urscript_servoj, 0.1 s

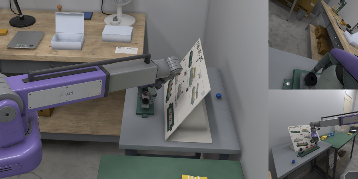R joints -15 83 193 33 -99 -117, 613 244 906, 1 0 -100, -67 74 -1, 14, tips 15 23 122, 15 68 123, 6 36 87, -8 31 79, -18 32 71. Torso joints 696. Base. Camera 188 -968 1844, 24 79 -57, 96 -29 1
servoj([-0.2579, 1.4406, 0.193, 0.5688, -1.7333, -2.0421])
rq_move(215)
set_thumb([0.015, 0.023, 0.122])
set_index([0.015, 0.068, 0.123])
set_middle([0.006, 0.036, 0.087])
set_ring([-0.008, 0.031, 0.079])
set_little([-0.018, 0.032, 0.071])
set_torso([0.696])
set_base([0.000, 0.000, 0.0000])

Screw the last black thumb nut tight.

servoj([-0.3127, 1.4464, 0.232, 0.4162, -1.9509, -2.4103])
rq_move(221)
set_thumb([0.015, 0.027, 0.122])
set_index([0.015, 0.071, 0.123])
set_ring([-0.008, 0.031, 0.077])
set_little([-0.018, 0.033, 0.071])
set_base([0.000, 0.000, -0.0002])
